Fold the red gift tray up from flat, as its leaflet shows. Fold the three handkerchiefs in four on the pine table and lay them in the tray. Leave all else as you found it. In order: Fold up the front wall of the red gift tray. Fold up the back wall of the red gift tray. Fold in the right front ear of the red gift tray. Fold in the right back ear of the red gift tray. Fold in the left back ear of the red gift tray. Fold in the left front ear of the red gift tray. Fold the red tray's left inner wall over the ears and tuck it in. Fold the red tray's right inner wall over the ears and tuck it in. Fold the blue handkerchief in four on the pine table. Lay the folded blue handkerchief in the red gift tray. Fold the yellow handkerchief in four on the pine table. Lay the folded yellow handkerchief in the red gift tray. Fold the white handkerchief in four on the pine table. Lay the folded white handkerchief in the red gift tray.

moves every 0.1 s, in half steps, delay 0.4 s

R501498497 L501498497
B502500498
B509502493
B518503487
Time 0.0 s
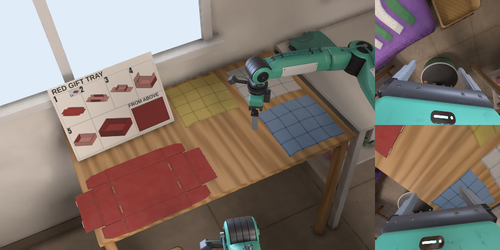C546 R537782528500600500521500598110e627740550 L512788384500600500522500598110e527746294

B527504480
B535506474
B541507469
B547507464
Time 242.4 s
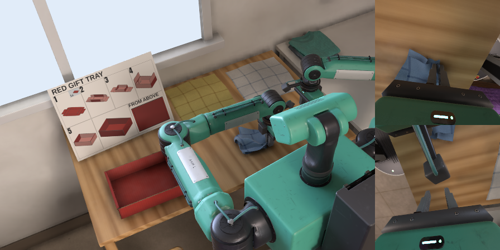C546 R585793540500600500460500592037e676752535 L550815523500600500540500409006e466758484

hold
hold
hold
L499494496500494500500
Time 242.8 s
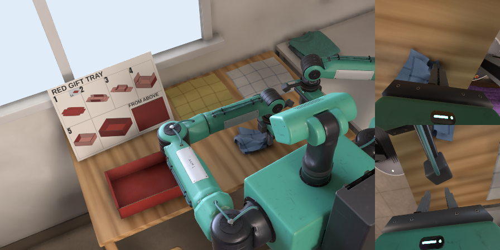C546 R585793540500600500460500592037e676752535 L549814523500600500540499409002e465758484

L495490497500488500500
L491488499500482500500
L491484499500478500500
L489480499500470500500
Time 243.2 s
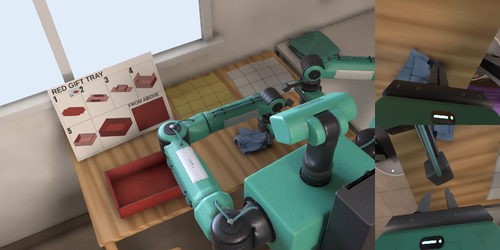C546 R585793540500600500460500592037e676752535 L549813523500600499541499409002e465757484

L487476500500464500500
L485474499500462500500
L480474498500462500500
L479474499501462502500
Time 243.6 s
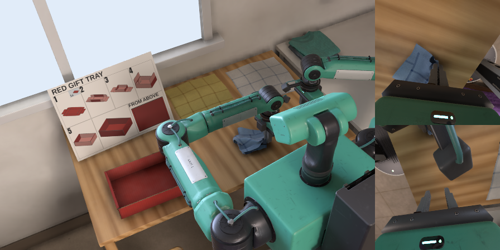C546 R585793540500600500460500592037e676752535 L548811523500600499554499416002e464756484

L478476497501464502500e485482492
L477478495500464500500e482482491
L475480495500462500500
L474482498500462500500
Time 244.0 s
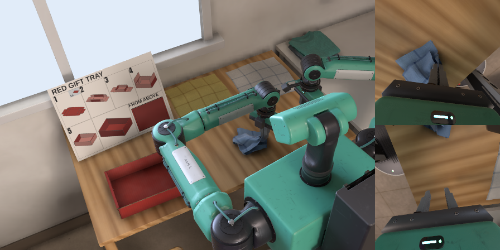C546 R585793540500600500460500592037e676752535 L544805524500600500576500435002e462754483

L473484496500462500500
L473482494500462500500
L472482492500462500500
L468484493500462500500
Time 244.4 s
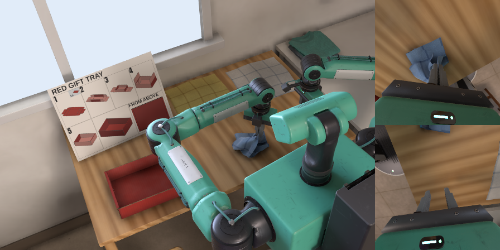C546 R585793540500600500460500592037e676751534 L539801523500600500591500459002e458750481

L468484493500464500500
L470486493500464500500
L470488491500462500500
L470490491500462500500e478492484
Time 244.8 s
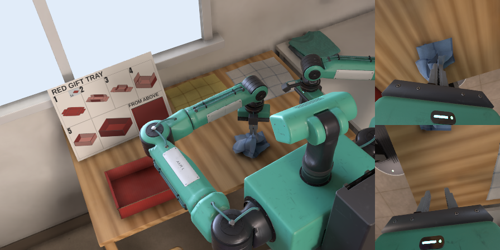C546 R585793540500600500460500592037e676751534 L533798522500600500599500488002e453749478

L472492490500462500500e475488481
L471494488500462500500
L473494488500464500500
L473498488500464500500
